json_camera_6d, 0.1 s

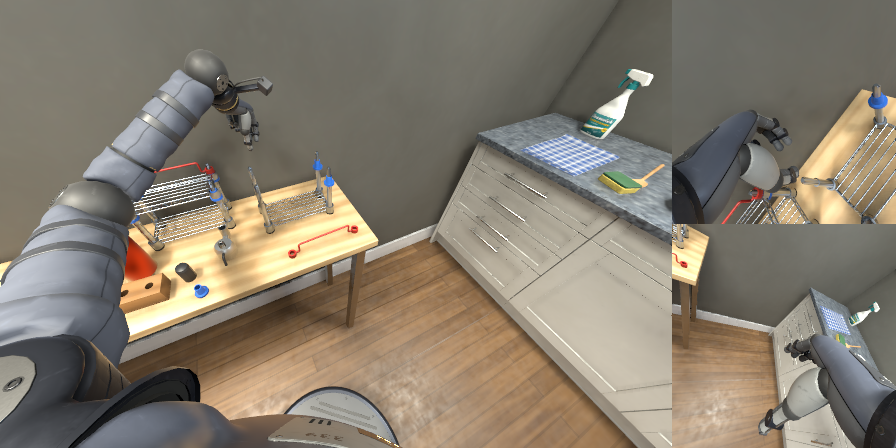R 503 108 246, 0 67 74, 10 -74 67, 96, tips 15 -12 123, 21 106 124, 4 106 125, -13 107 122, -28 104 102. L -244 -238 645, -3 66 75, 7 75 -66, 31, tips 15 -24 125, 24 -70 125, 6 -69 125, -10 -40 66, -22 -39 59. Camera 575, 0 -68 -74
{"right": {"position": [0.503, 0.108, 0.246], "rotation": [-0.995, -0.073, 0.062, 0.096, -0.735, 0.671], "gripper": 0.096, "thumb": [0.015, -0.012, 0.123], "index": [0.021, 0.106, 0.124], "middle": [0.004, 0.106, 0.125], "ring": [-0.013, 0.107, 0.122], "little": [-0.028, 0.104, 0.102]}, "left": {"position": [-0.244, -0.238, 0.645], "rotation": [0.997, -0.034, 0.066, 0.069, 0.747, -0.661], "gripper": 0.031, "thumb": [0.015, -0.024, 0.125], "index": [0.024, -0.070, 0.125], "middle": [0.006, -0.069, 0.125], "ring": [-0.010, -0.040, 0.066], "little": [-0.022, -0.039, 0.059]}}

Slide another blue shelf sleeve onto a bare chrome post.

{"right": {"position": [0.503, 0.108, 0.246], "rotation": [-0.995, -0.073, 0.063, 0.096, -0.736, 0.671], "gripper": 0.096, "thumb": [0.015, -0.012, 0.123], "index": [0.021, 0.106, 0.124], "middle": [0.004, 0.106, 0.125], "ring": [-0.013, 0.107, 0.122], "little": [-0.028, 0.104, 0.102]}, "left": {"position": [-0.302, -0.222, 0.621], "rotation": [0.980, -0.129, 0.154, 0.198, 0.734, -0.649], "gripper": 0.031, "thumb": [0.016, -0.024, 0.125], "index": [0.024, -0.070, 0.125], "middle": [0.006, -0.069, 0.125], "ring": [-0.010, -0.040, 0.065], "little": [-0.021, -0.039, 0.059]}}
